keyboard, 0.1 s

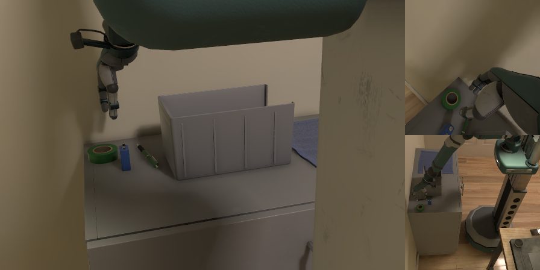R -198 274 886, -7 99 -8, -36 6 93, 45, tips 15 17 124, 21 77 125, 4 77 126. Camera 382, -2 36 93, 100 5 0

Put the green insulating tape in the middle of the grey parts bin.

> a7 f10
